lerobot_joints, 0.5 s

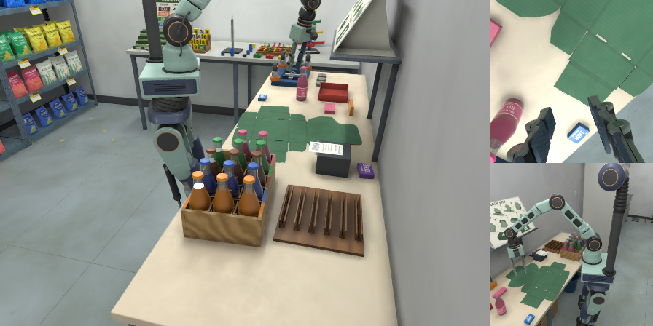R joints -6 36 7 92 8 58 63, 521 152 229, -13 17 -98, -82 -58 1, 45. Torso joints 444. Base. Camera 142 -1376 655, 9 85 -52, 99 -10 0
{"j1.pos": -6.0, "j2.pos": 36.4, "j3.pos": 7.4, "j4.pos": 91.6, "j5.pos": 7.7, "j6.pos": 57.8, "j7.pos": 62.7, "grip.pos": 33, "t1.pos": 444.5, "forward.pos": 0.0, "left.pos": 0.0, "turn_left.pos": 0.0}

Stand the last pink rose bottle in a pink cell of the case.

{"j1.pos": -16.4, "j2.pos": 49.0, "j3.pos": 6.3, "j4.pos": 68.1, "j5.pos": 7.7, "j6.pos": 65.9, "j7.pos": 75.8, "grip.pos": 33, "t1.pos": 444.4, "forward.pos": 0.0, "left.pos": -0.1, "turn_left.pos": 0.0}
